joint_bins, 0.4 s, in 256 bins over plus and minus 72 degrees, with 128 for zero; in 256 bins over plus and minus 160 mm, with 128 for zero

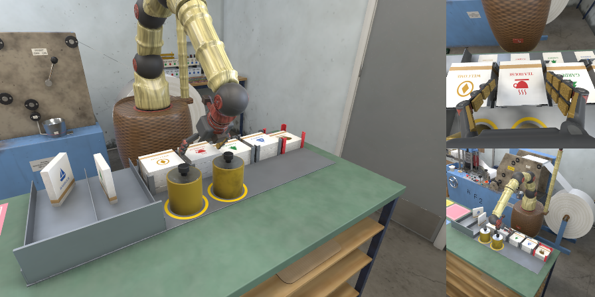R joints -1 28 39 68 1 87 0, 500 9 98, -67 1 -74, 0 100 1, 118. Torso joints 249. Base. Camera 1180 -327 456, -76 48 -43, 53 85 1

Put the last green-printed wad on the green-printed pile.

135 117 128 134 129 126 104 255 128 128 128 128
